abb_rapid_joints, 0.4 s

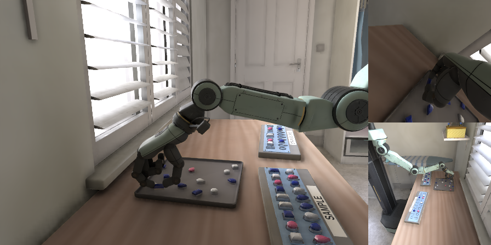R joints -18 42 62 -1 -66 1, 800 254 24, 1 0 -100, 96 29 1, 8, tips 22 35 130, 24 73 131, 8 53 80, -13 50 72. Torso joints 533. Base. Camera 534 831 333, 31 -93 -22, -95 -31 -3
MoveAbsJ [-18.2,41.6,62.2,-0.9,-66.4,1.2], vmax, fine, tool0;
g_MoveTo 8.2;
Set_thumb [22.1,35.3,129.6];
Set_index [24.0,72.6,131.5];
Set_middle [8.3,52.6,80.4];
Set_ring [-13.4,49.8,71.5];
Set_torso [533.1];
Set_base [0.0,0.0,0.0];

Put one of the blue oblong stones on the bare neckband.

MoveAbsJ [-15.6,35.6,77.4,-0.6,-75.9,0.9], vmax, fine, tool0;
g_MoveTo 0.0;
Set_thumb [22.1,39.1,128.1];
Set_index [24.8,67.8,129.4];
Set_middle [8.3,53.1,80.3];
Set_ring [-13.4,50.1,70.6];
